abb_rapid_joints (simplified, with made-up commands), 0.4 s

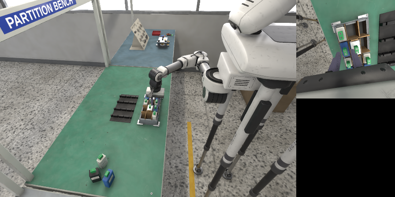R joints 87 91 -88 136 -89 90 -42, 558 -111 119, 1 0 -100, 100 1 1, 31. Torso joints 652. Base. Camera 459 695 852, 14 -75 -64, -99 -16 -2
MoveAbsJ [87.4,90.6,-88.4,135.9,-88.6,90.3,-41.8], v10, fine, tool0;
g_MoveTo 31.3;
Set_torso [652.3];
Set_base [0.0,0.0,0.0];

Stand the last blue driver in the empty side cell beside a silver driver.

MoveAbsJ [70.4,93.7,-84.8,132.7,-83.8,91.1,-26.0], v300, fine, tool0;
Set_torso [650.4];
